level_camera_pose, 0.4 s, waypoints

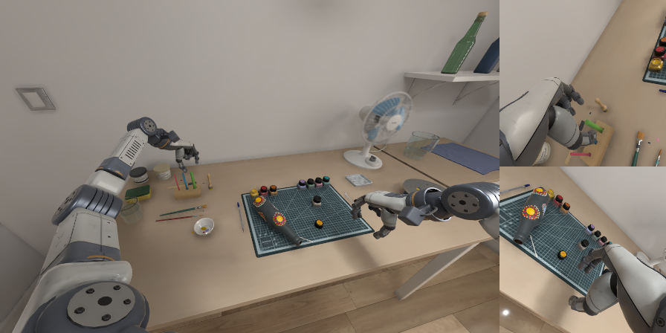R 329 394 297, 0 100 2, -30 -2 95, 50, tips 15 14 124, 24 79 125, 6 79 125, -10 40 66, -21 39 60. L -238 372 564, 13 99 -1, -45 4 -89, 33, tips 15 -14 124, 14 -80 125, 6 -44 74, -10 -40 66, -22 -39 60. Camera 544, 0 56 83, 100 0 0
R582598324500600502470498595050t500500500i500500500m500500500r500500500l500500500 L440593391513599499455504411033t500500500i500500500m500500500r500500500l500500500

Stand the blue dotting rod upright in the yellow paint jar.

R582599324500600502470498595050t500499500i499501500m500501500l499500499 L430593391501600500447501415033
